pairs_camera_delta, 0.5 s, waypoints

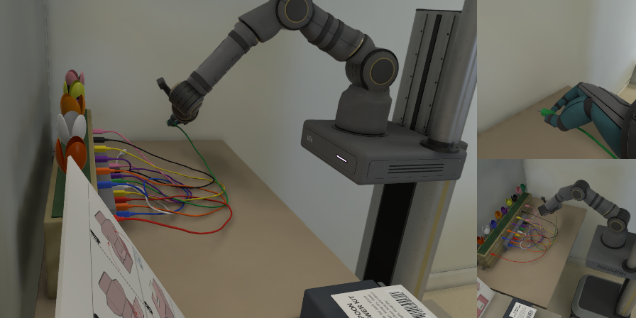R -181 -99 1180, -65 39 65, 63 -20 75, 1, tips 15 30 104, 13 50 105, 5 37 53. Base. Camera 413, 10 -94 -33

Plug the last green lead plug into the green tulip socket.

position x=-112 y=-22 z=-46 rotation rx=+3.7 ry=-35.9 rz=-12.8 grip=-1 thumb thumb_x=+1 thumb_y=+18 thumb_z=-7 index index_x=+3 index_y=-17 index_z=-7 middle middle_x=+0 middle_y=+0 middle_z=-1 | base forward=+0 left=+0 turn_left=+0.0
